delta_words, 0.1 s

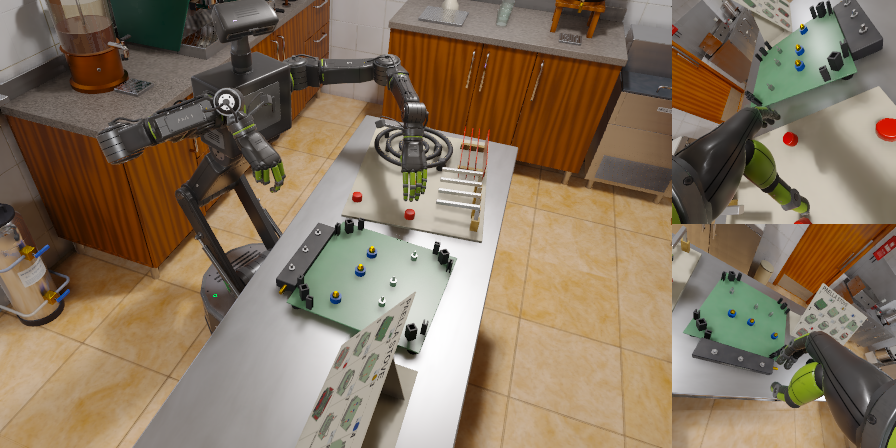R -149 782 1060, 0 100 0, 75 0 -66, 28, tips 16 25 124, 24 69 125, 7 69 125, -10 41 66, -22 39 60. L 245 954 1296, 2 100 0, 1 0 100, 96, tips 15 26 115, 21 -116 118, 4 -116 119, -13 -117 116, -28 -113 95. Base. Camera 1948, 2 65 76, 100 -3 0

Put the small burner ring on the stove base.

R right 0 tipaway 0 close 1t500500500i500500500m500501500r500500500l500500500 L right 13 down 3 away 59 cw 15 tipleft 1t500497502i500501501m500501501r500500500 B500500500
